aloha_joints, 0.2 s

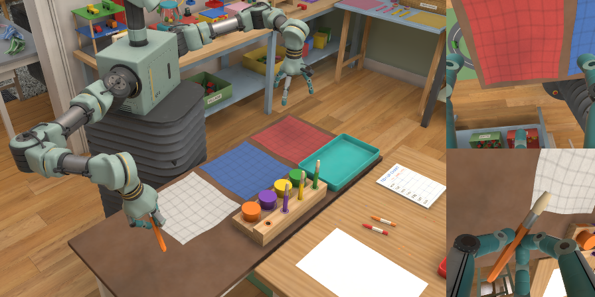R joints 53 93 -47 96 -104 106 105, 358 -529 153, 12 30 -94, 68 67 30, 7, tips 0 -17 146, 4 7 143, -7 7 142. L joints 105 42 -95 93 -117 116 -77, 517 231 204, 0 0 -100, 0 -100 0, 142, tips 0 82 147, 71 -41 147, -71 -41 147. Torso joints 260. Base. Camera 869 -1228 1009, -32 74 -59, 92 39 -1
[1.837, 0.725, -1.660, 1.621, -2.034, 2.018, -1.346, 1.00, 0.000, 0.082, 0.147, 0.071, -0.041, 0.147, -0.071, -0.041, 0.147, 0.923, 1.628, -0.823, 1.683, -1.814, 1.843, 1.834, 0.05, 0.000, -0.017, 0.146, 0.004, 0.007, 0.143, -0.007, 0.007, 0.142, 0.260, 0.000, 0.000, 0.000]

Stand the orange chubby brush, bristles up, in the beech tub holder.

[1.837, 0.725, -1.660, 1.621, -2.034, 2.018, -1.346, 1.00, 0.000, 0.082, 0.147, 0.071, -0.041, 0.147, -0.071, -0.041, 0.147, 0.936, 1.585, -0.817, 1.561, -1.722, 1.831, 1.875, 0.00, 0.000, 0.000, 0.138, -0.007, -0.005, 0.134, 0.003, -0.002, 0.135, 0.260, 0.000, 0.000, 0.000]
